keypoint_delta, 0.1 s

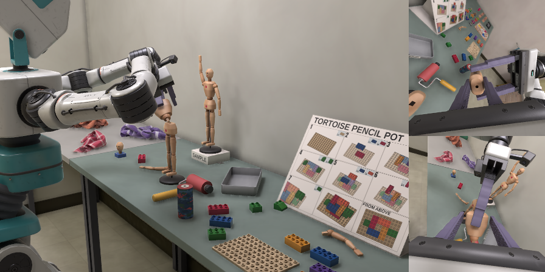R -146 267 1467, 13 66 74, 91 -37 17, 78. L -146 270 1467, 22 59 -78, -23 -75 -62, 37. Base. Camera 576, 0 24 97, 100 1 0

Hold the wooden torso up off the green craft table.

R500500500500501499500501500 L500499500508528523492473477 B500500500
